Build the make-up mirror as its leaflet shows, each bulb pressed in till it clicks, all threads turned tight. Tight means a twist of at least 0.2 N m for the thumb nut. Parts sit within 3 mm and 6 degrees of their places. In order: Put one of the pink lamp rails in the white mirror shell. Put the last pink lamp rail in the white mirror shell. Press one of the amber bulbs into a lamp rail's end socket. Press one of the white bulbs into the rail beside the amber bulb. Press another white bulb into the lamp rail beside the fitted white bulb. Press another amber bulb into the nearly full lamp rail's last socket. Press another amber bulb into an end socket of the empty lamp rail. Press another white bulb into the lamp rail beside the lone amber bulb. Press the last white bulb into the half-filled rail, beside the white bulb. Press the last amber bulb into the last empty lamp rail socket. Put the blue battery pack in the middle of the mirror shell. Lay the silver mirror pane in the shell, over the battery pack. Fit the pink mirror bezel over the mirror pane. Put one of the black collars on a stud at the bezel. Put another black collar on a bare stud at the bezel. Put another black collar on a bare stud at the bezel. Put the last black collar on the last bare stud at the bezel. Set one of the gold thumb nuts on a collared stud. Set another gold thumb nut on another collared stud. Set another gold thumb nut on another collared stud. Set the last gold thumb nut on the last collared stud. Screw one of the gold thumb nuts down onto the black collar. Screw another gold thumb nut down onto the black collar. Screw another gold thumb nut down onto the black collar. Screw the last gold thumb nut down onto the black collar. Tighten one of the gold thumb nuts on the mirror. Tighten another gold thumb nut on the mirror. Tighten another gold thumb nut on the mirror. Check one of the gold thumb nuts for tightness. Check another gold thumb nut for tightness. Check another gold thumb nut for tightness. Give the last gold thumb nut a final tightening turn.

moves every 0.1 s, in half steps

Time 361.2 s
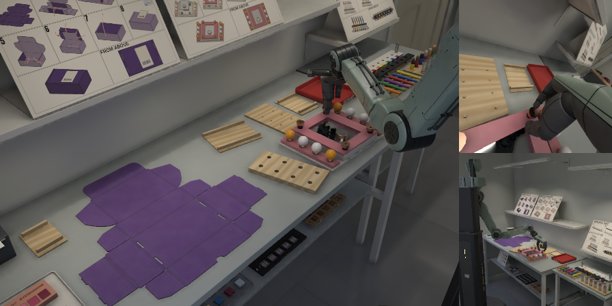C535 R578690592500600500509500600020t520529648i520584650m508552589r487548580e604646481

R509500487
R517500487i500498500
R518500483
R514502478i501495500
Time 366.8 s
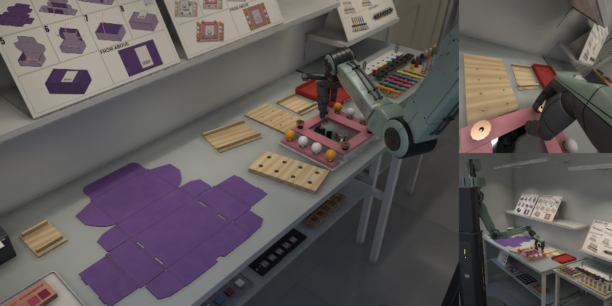C535 R573690587500600500508500600017t520529648i521578649m508552589r487548580e603647476

R512498525i498509502
R521500520i498510501
R526500513i498509501
R527500507
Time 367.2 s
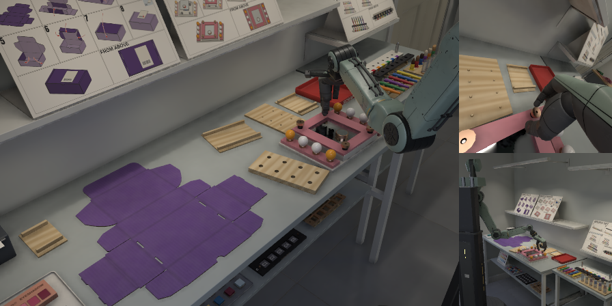C535 R576690592500600500508500600022t520529648i519588650m508552589r487548580e603646480

R518496510i499500500
R506490513i500498500
R500488512i501496500
R500490508i501495500
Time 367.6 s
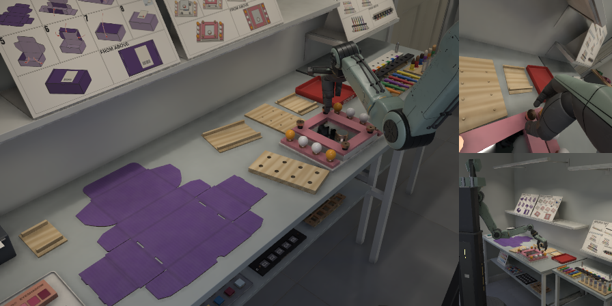C535 R578688594500600500508500600021t520529648i520586650m508552589r487548580e603645482

R502492502
R502494500
hold
hold
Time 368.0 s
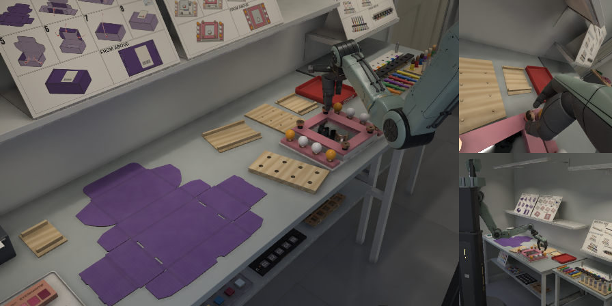C535 R578687594500600500508500600020t520529648i520583650m508552589r487548580e603645482

hold
hold
hold
R498506498
R498512498
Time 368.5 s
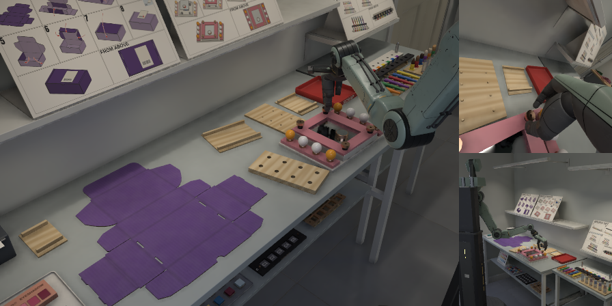C535 R578688594500600500508500600020t520529648i520583650m508552589r487548580e603645482

R498514498
R499512496
R500506490
R501502486
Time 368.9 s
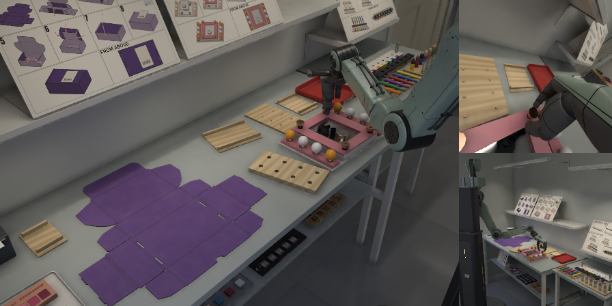C535 R578690593500600500508500600020t520529648i520584650m508552589r487548580e604646481

R509500485
R517500487
R518500483i500496499
R514502478i500495499
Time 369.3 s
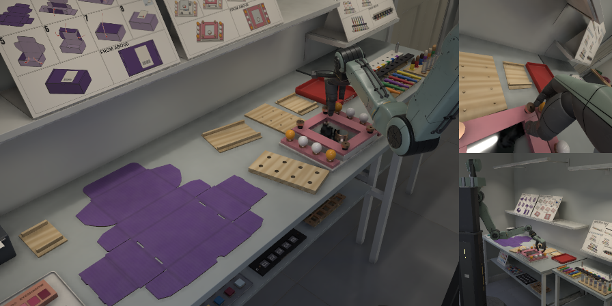C535 R581690590500600500509500600022t520529648i519587651m508552589r487548580e605647478

R507502475i500494498
R499502473i501493499
R491502474i501492499
R482502476i501492499
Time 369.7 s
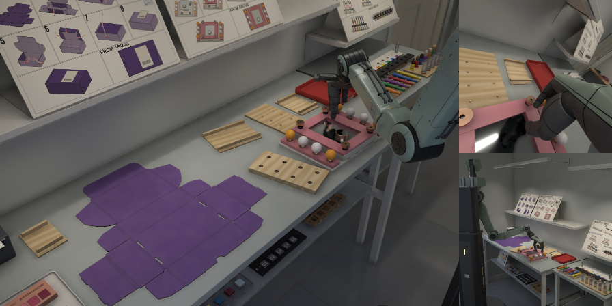C535 R581690585500600500509500600020t520529648i520583650m508552589r487548580e606649473

R474500485
R469500494
R469500502
R474500509i499502500
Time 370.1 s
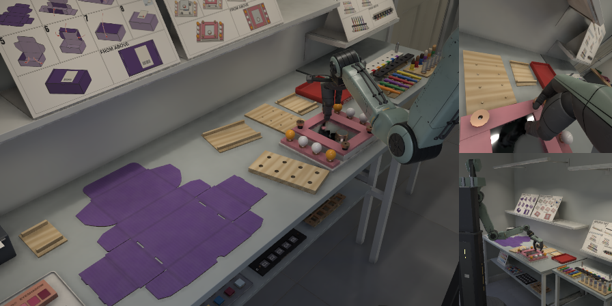C535 R575690584500600500509500600018t520529648i520579649m508552589r487548580e605649472

R480500517i499503501
R488498520i499504501
R495500524i499507501
R503500527i499508501
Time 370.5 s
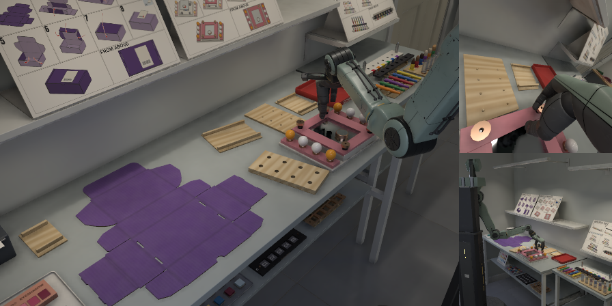C535 R573690588500600500508500600017t520529648i521578649m508552589r487548580e603647477

R512500525i499509502
R521500520i498509502
R526500513i498508501
R527500505i498505500
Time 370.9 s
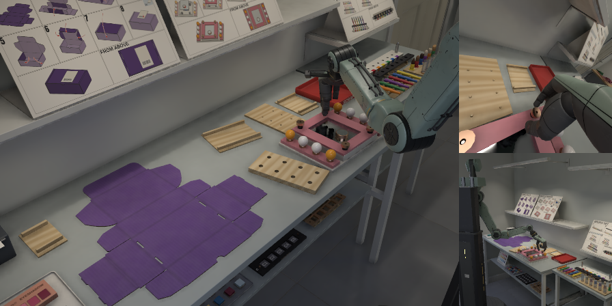C535 R576690592500600500508500600022t520529648i519588651m508552589r487548580e603646480

R525500497i499501500
R522500490i500498500
R517500485i501495499
R514500482i501494499
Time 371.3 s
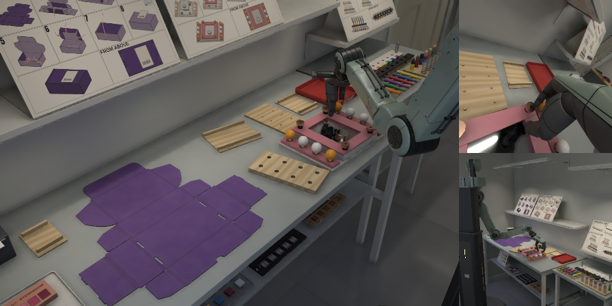C535 R581690590500600500508500600022t520529648i519588650m508552589r487548580e605647478

R507502477i501494499
R499502473i501493499
R490500476i501493499
R482502478i501492499
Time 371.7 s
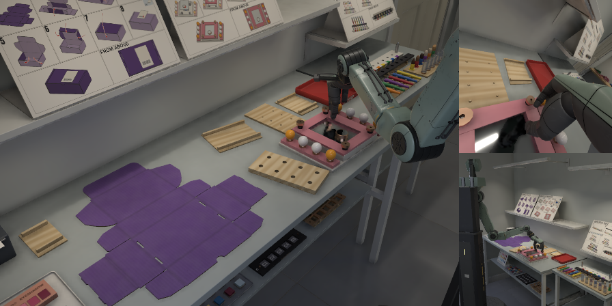C535 R581690585500600500509500600020t520529648i520584650m508552589r487548580e606649473

R472502484i501492499
R469502492i501495499
R467500504i500499500
R473500511i500503501
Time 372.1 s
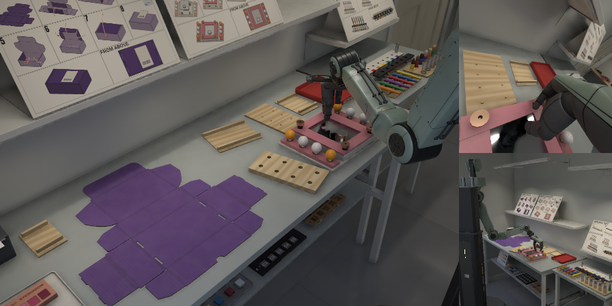C535 R575690584500600500509500600017t520529648i521578649m508552589r487548580e605649472

R481500515i499505501
R488498520
R495498526i499507501
R503498527i499508501
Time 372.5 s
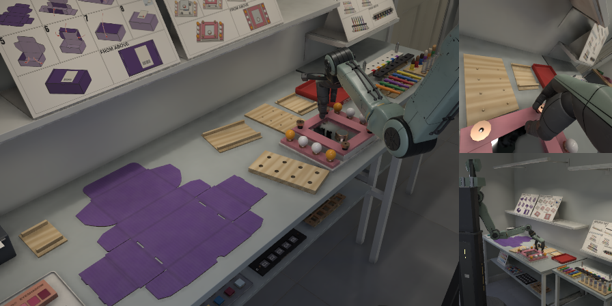C535 R573690588500600500508500600018t520529648i521579649m508552589r487548580e603647477

R512498525i498509501
R521500520i498509501
R526500513i498508501
R527502505i498504501
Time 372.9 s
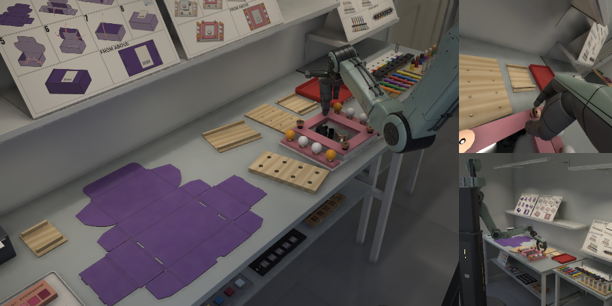C535 R577690592500600500508500600022t520529648i519589650m508552589r487548580e603646480

R525502497i499500500
R520500492i500496500
R517498487i501495499
R514500482i501494499
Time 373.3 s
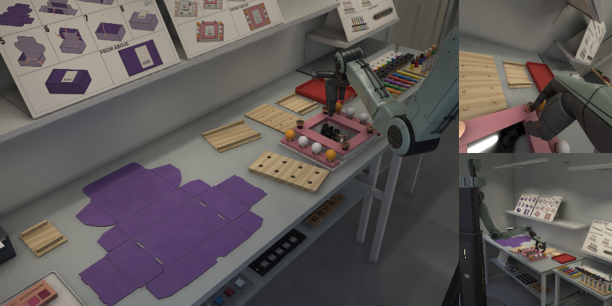C535 R581690590500600500509500600022t520529648i519588650m508552589r487548580e605647478

R507502477i501494499
R499500473i501493499
R491500474i501493499
R482502476i501492499
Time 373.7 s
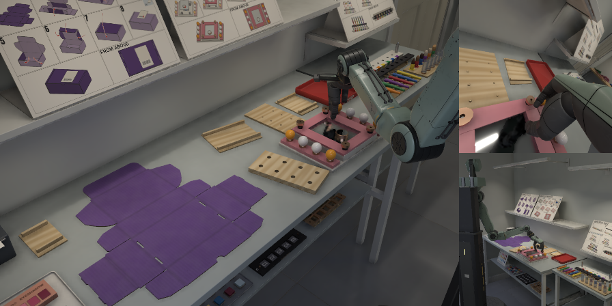C535 R581690585500600500509500600020t520529648i520584650m508552589r487548580e606649473

R474502485
R469500494
R467500502
R472500509i500502500
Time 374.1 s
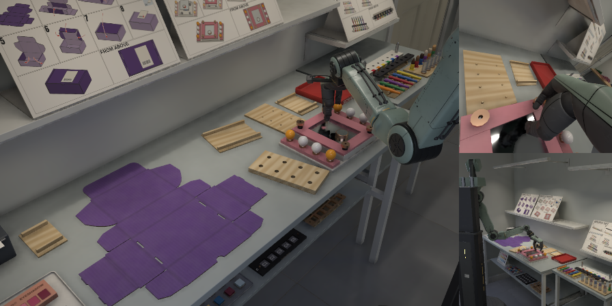C535 R575690583500600500509500600018t520529648i520579649m508552589r487548580e605649472

R480500517i500504501
R488498522i499504501
R495498526i499506501
R503500527i499507501
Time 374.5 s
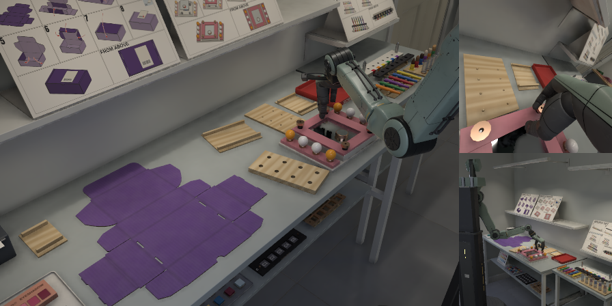C535 R573690588500600500508500600018t520529648i521579649m508552589r487548580e603647477

R512500525i498508501
R521500520i498508501
R526500513i498507501
R527500507
